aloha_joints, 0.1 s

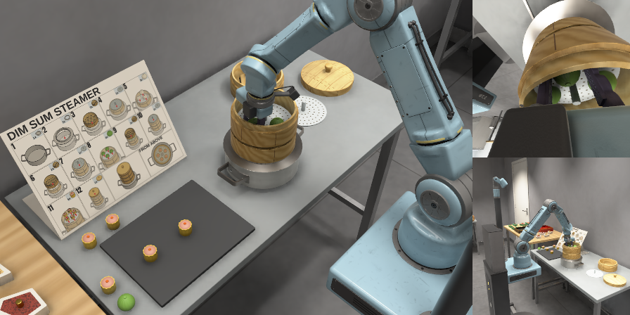R joints 8 35 17 108 -27 46 -73, 548 41 180, 0 0 -100, 98 -18 0, 47. Torso joints 535. Base. Camera -119 817 1085, 49 -51 -70, -72 -70 1
[0.135, 0.609, 0.298, 1.883, -0.474, 0.795, -1.273, 0.65, 0.535, 0.000, 0.000, 0.000]

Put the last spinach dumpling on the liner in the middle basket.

[0.147, 0.565, 0.314, 1.869, -0.471, 0.861, -1.309, 0.65, 0.535, 0.000, 0.000, 0.000]
